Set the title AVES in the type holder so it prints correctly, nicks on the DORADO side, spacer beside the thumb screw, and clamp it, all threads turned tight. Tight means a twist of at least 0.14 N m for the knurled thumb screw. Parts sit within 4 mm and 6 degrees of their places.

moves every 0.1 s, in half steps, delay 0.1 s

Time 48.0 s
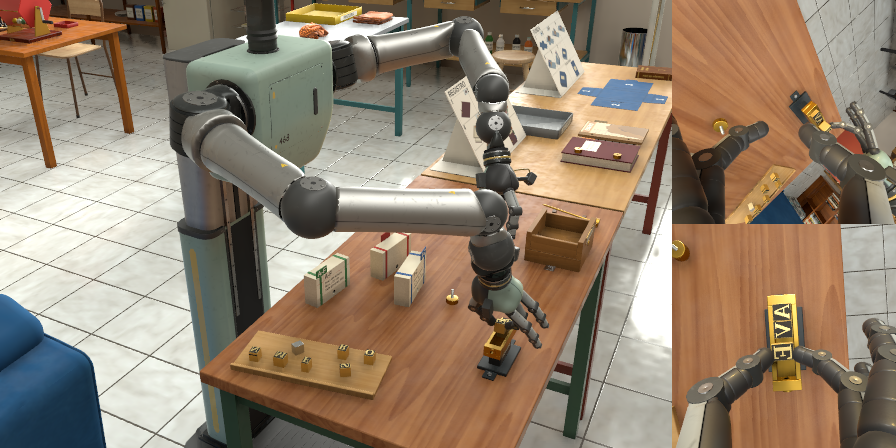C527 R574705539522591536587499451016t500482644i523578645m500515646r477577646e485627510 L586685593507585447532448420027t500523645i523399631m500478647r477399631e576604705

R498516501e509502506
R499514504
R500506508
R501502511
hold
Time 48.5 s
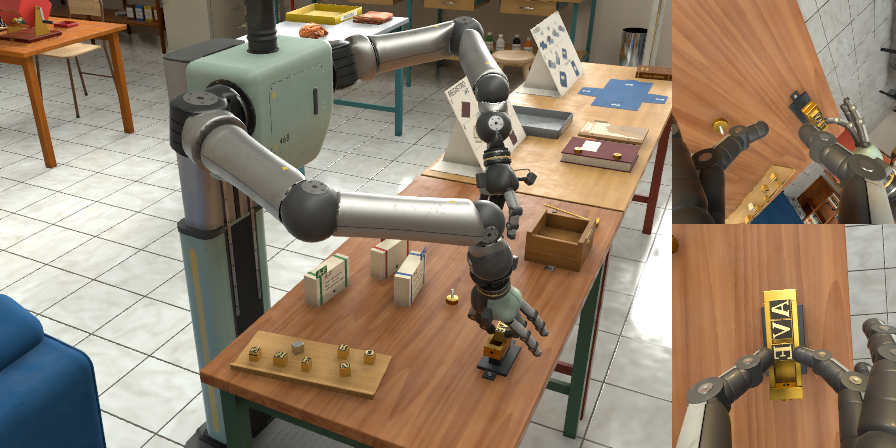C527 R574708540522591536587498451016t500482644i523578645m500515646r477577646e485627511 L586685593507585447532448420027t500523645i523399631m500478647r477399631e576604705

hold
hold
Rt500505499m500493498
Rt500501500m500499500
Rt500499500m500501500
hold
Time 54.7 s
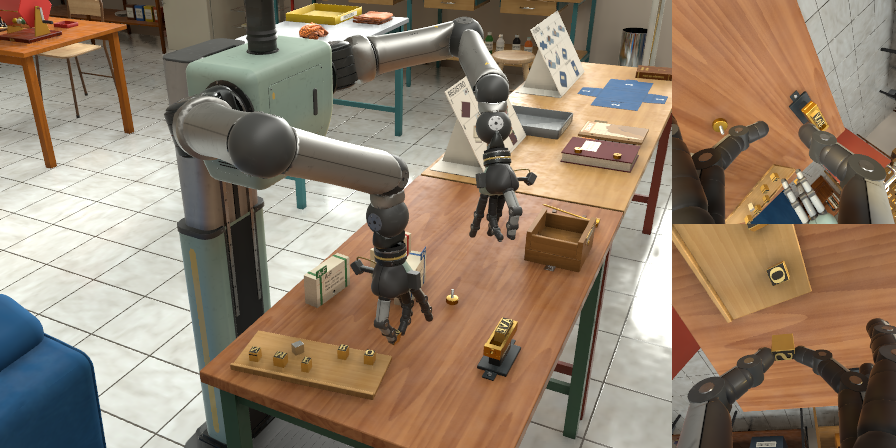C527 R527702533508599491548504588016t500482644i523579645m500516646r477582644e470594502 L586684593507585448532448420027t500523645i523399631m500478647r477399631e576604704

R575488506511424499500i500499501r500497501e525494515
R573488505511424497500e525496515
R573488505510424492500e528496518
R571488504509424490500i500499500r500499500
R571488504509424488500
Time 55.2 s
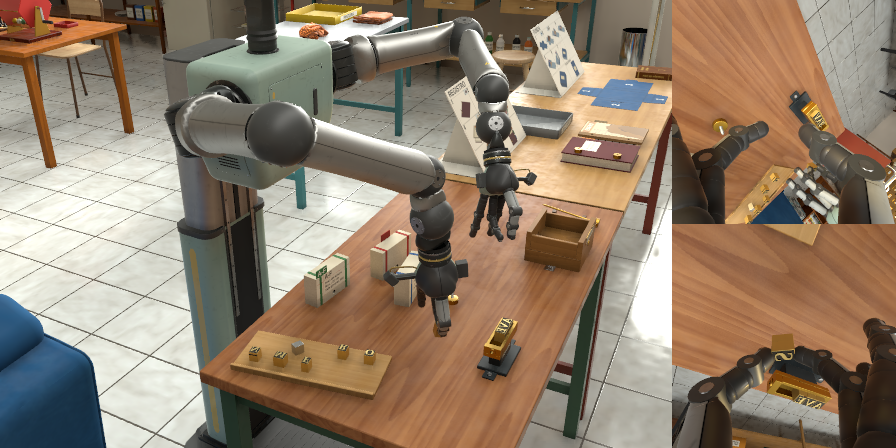C527 R548699535512599508478495597016t500482644i523578645m500516646r477578645e477592506 L586685593507585448532448420027t500523645i523399631m500478647r477399631e576604704

R573488505510424486500
R573490505508426484500
R571490504507428481500e542518528
R567494505506432479500e540522527
R548512505505448483500
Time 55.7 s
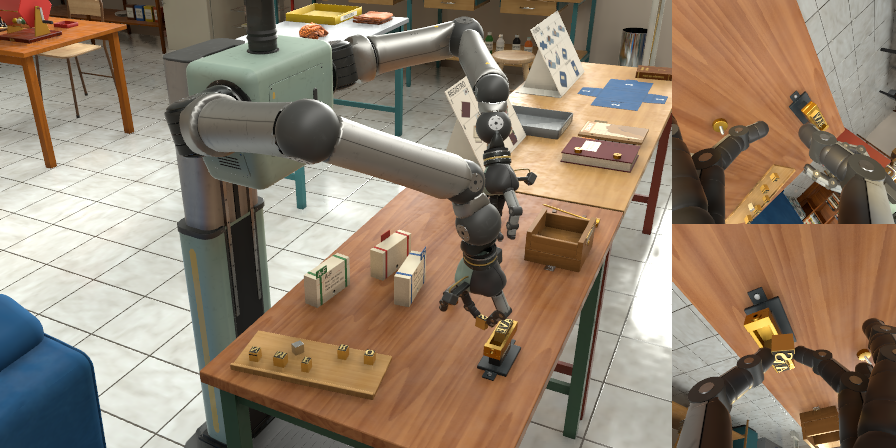C527 R568697537515596525421496561016t500482644i523578645m500516646r477578645e487595513 L586684593507585447532448421027t500523645i523399631m500478647r477399631e576604705

R527530501501470488500
R510524501500486494500
hold
hold
hold
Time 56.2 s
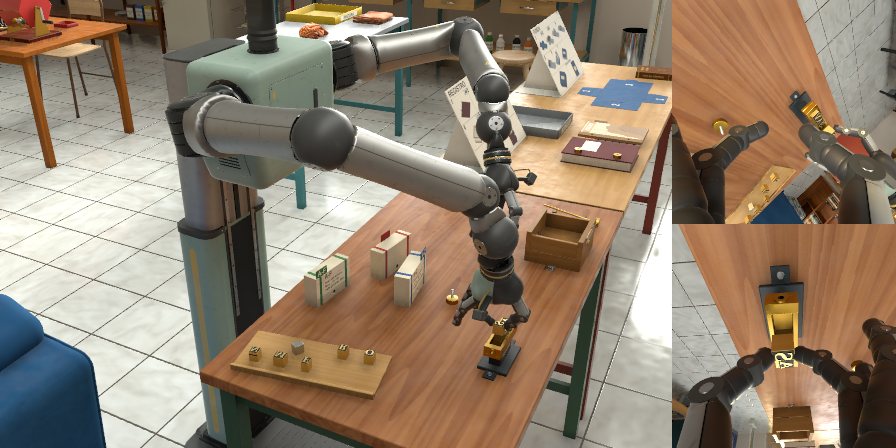C527 R573702537516595528412500548016t500482644i523578645m500516646r477578645e491598516 L586685593507585447532448420027t500523645i523399631m500478647r477399631e576604705

R495508497502502501500
R493518494
R495520497e504528499
R498516499e504528499
R496514501e504522501
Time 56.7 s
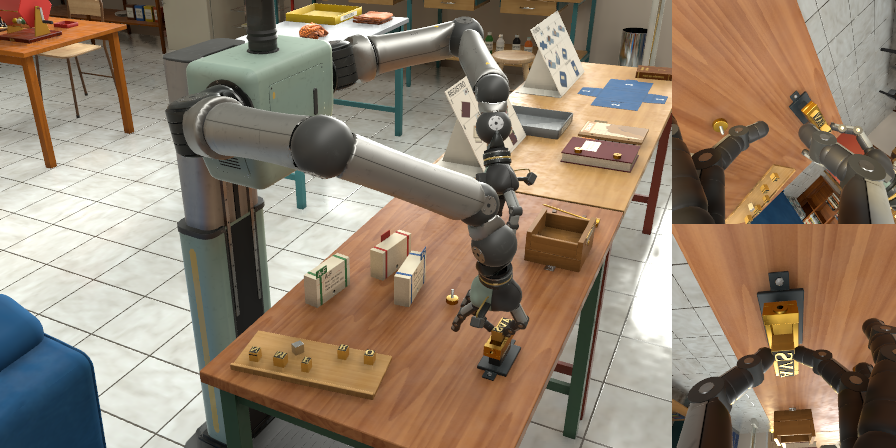C527 R572706536516594529413499549016t500482644i523578645m500516646r477578645e491603515 L586685593507585448532448420027t500523645i523399631m500478647r477399631e576604705

R498512501
R500508506
R502504509
R502500509
R502498509
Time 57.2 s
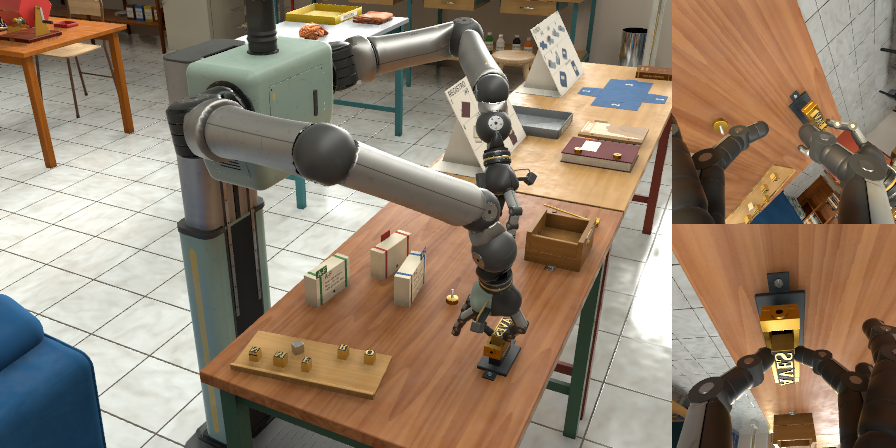C527 R573708538516595529413500549016t500482644i523578645m500516646r477578645e491605516 L586685593507585447532448421027t500523645i523399631m500478647r477399631e576604705

R500498506
hold
hold
Rt500507498m500489496
Rt500502499m500496499
Rt500499500m500501500
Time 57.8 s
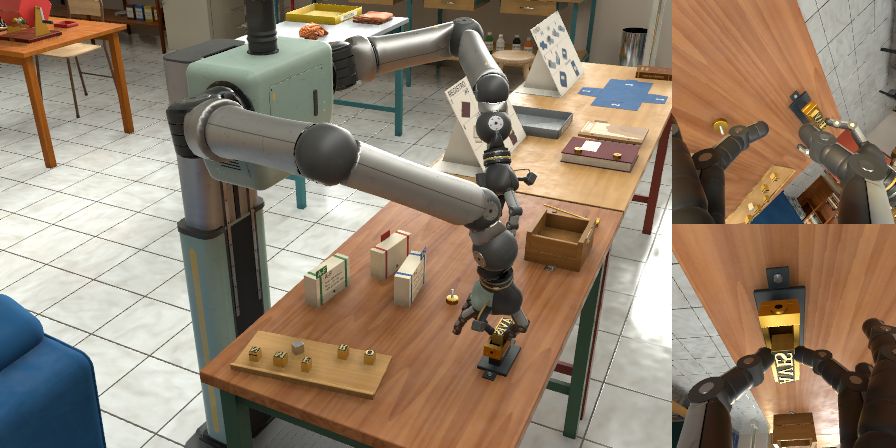C527 R573708539516595529413500549016t500482644i523578645m500516646r477578645e492605516 L586685593507585447532448420027t500523645i523399631m500478647r477399631e576604705

hold
Rt500499500m500501500
Rm500501500
Rt500497500m500503500
Rt500497500
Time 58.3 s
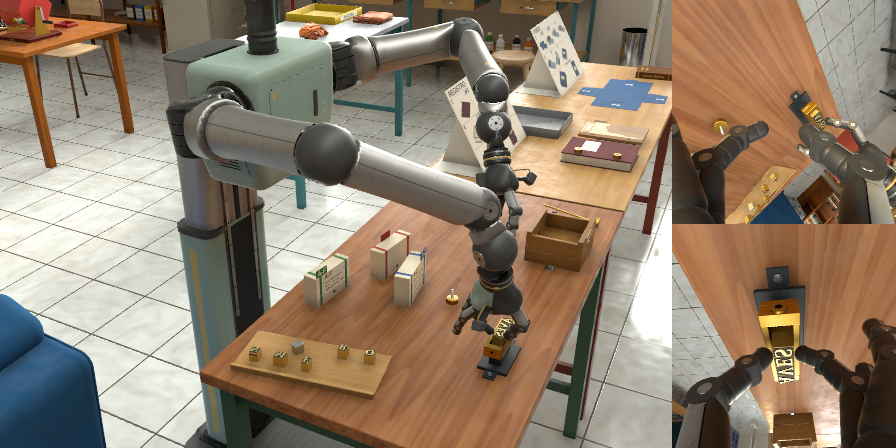C527 R573708539516595529413500549021t500480645i523578645m500518646r477578645e492605516 L586685593507585447532448420027t500523645i523399631m500478647r477399631e576604705

hold
Ri500512494r500511494
R498496499t500499500i500514492m500501500r500517491
R498494499t500499500i500514492m500501500
R496490501500502500500i500513491m500501500r500512492
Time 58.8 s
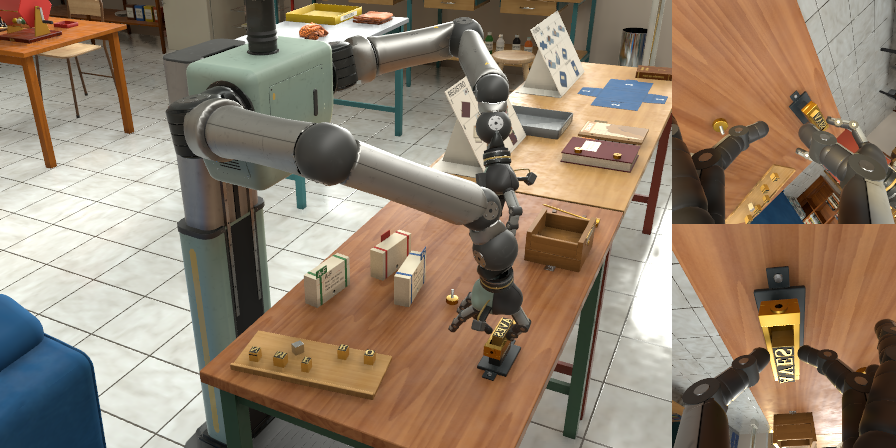C527 R573708538516595529413500549026t500477645i523590639m500521647r477592637e492605516 L586685593507585447532448421027t500523645i523399631m500478647r477399631e576604705

R485470502501506502500i500511492r500509493
R468450504502516507500i500509493r500508494
R431464509504536518500
R396490512507556527500
R379504511508564531500i500501499r500501499
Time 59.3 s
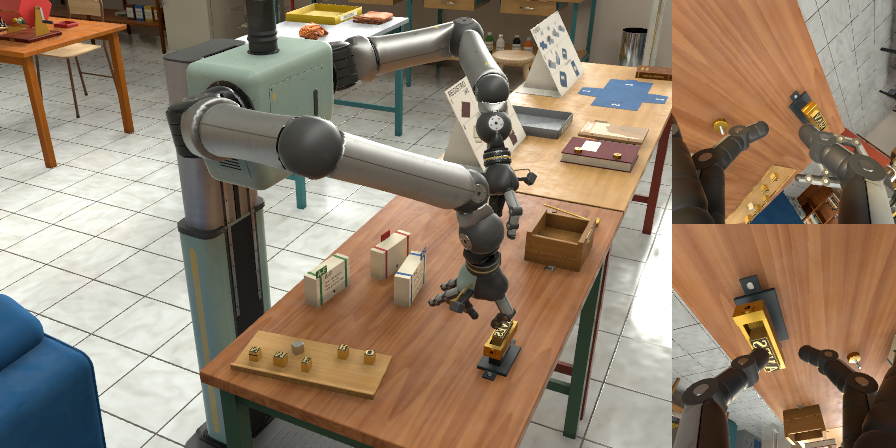C527 R560701540512595528429488570027t500477645i523602630m500522647r477601631e482600508 L586685594507585447532448421027t500523645i523399631m500478647r477399631e576604705

R375508512508566533500r500502498e435508456
R376510515505568535500
R376508515503568534500
R378508515501566533500
R378508515499566533500r500503497e437512473
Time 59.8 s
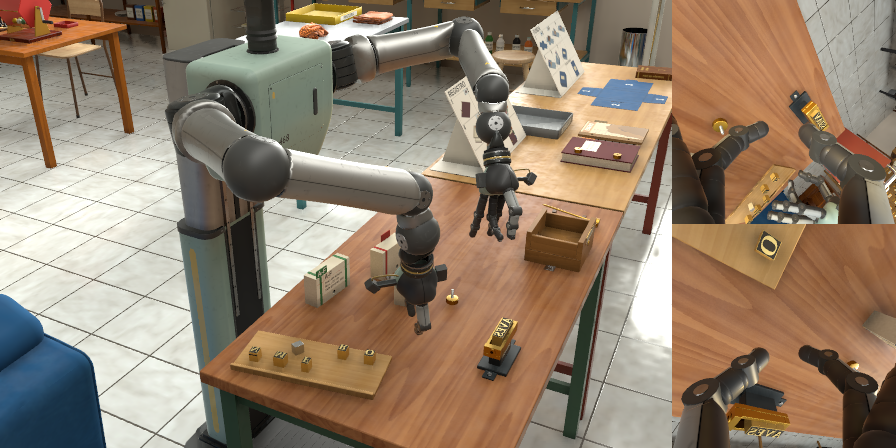C527 R527703544501596528490472596027t500477645i523602629m500522647r477601631e462604497 L586685593507585447532448420027t500523645i523399631m500478647r477399631e576604705

R376508515497568534500e436510475
R379506513497568534500e439512482
R380508516496568532500e434514483
R380508516494566531500e437516489
R380508516491566533500e439514490
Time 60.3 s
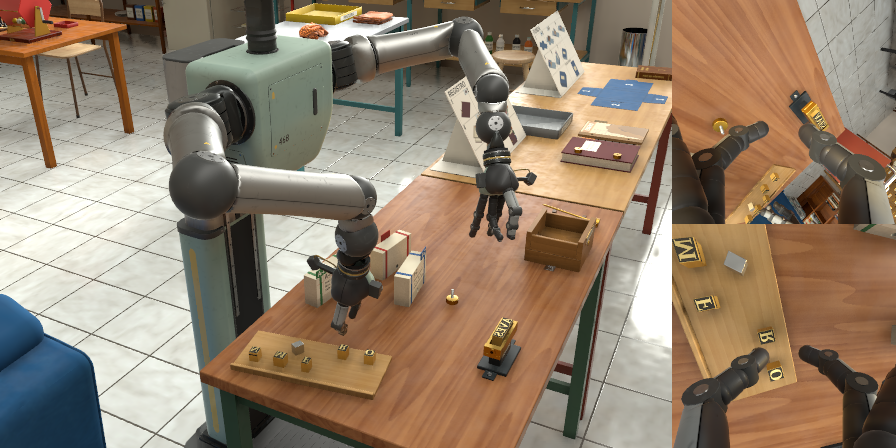C527 R493706547490596527556483581027t500477645i523602629m500522647r477601631e443607491 L586685593507585447532448420027t500523645i523399631m500478647r477399631e576604704

R387510513492562531500e441512495
R414520510494546523500e456516494
R448528507496528515500e482520497
R476520504498514508500
hold
